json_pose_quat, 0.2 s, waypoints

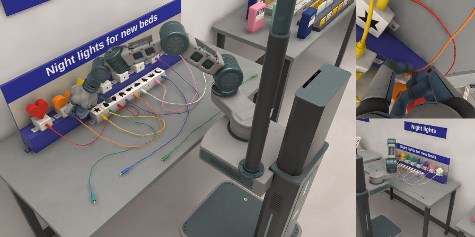R 635 407 112, 40 40 -82, -19 92 36, 3, tips 0 -21 156, -16 0 128, 0 1 146, 22 0 96. Base. Camera -390 924 1056, 49 -56 -67, -75 -66 0
{"arm": {"position": [0.635, 0.407, 0.112], "rotation": [0.223, -0.052, 0.953, 0.199], "gripper": 0.003, "thumb": [0.000, -0.021, 0.156], "index": [-0.016, 0.000, 0.128], "middle": [0.000, 0.001, 0.146], "ring": [0.022, 0.000, 0.096]}, "base": [0.000, 0.000, 0.000]}

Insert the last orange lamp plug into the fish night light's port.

{"arm": {"position": [0.641, 0.406, 0.113], "rotation": [0.224, -0.051, 0.952, 0.200], "gripper": 0.000, "thumb": [0.000, -0.010, 0.150], "index": [-0.017, 0.000, 0.127], "middle": [0.000, -0.011, 0.135], "ring": [0.023, 0.000, 0.099]}}
